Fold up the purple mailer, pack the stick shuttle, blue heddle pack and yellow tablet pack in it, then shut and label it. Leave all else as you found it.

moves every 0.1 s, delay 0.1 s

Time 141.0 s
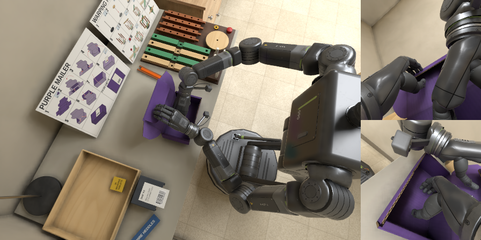C571 R505748340499600500473500404062t516508624i521588625m504583625r487586621l473587610e578695395 L479717331415534541530594485032t515464622i521418625m504417626r488419622l473417609e567727239

L524483488499500497500
L527480486499499496500r500501500l500499500
L528479487498499496500m500505499
L528478488498499497500t500499500
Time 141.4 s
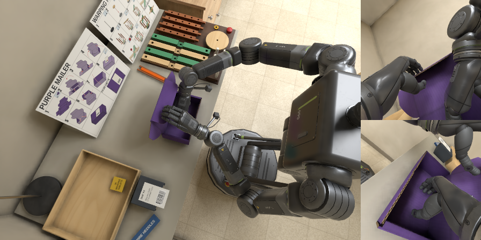C571 R505748340499600500473500404062t516508624i521588625m504583625r487586621l473587610e578695395 L492709326417539540535592483031t515466623i521418625m504421625r488420621l473416609e576730235

L526482484498500497500i500501500r500501500e509499481
L521488477498500495500e505496472
L516493470498500494500t500501500i500502500m500502500
L515494468497500493500t500514502i500509500m500505500r500507500l499506500
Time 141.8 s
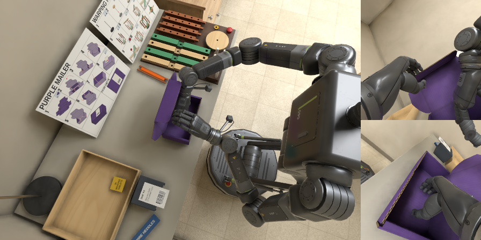C571 R505748340499600500473500404062t516508624i521588625m504583625r487586621l473587610e578694395 L502703316420545539541589480029t515465623i521419625m504423625r488421622l473416609e580729224

R505508503 L507496465496500492500t500520502i500503500m500499500r500501500l500503500
R508494505 L492499458495500489500t500520501i500497500m500494500r500496500l500499500e485478455
R509479506e506490515 L481502453493500487500e476467448
R508465504t501499500m500501500l500502499 L478502450493500486500t500505500e476458446
